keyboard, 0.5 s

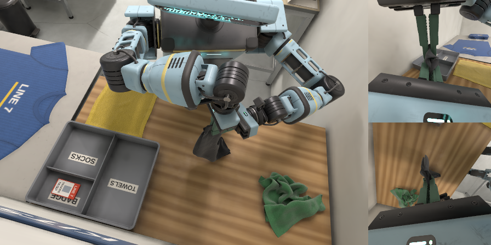R 121 599 304, 0 100 0, -34 -1 94, 4. L 123 627 303, -94 6 -34, -31 28 91, 6. Base. Camera 1698, 4 89 46, 100 -5 0

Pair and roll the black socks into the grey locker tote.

R> a1 r1 z40 L> k4 l1 x5
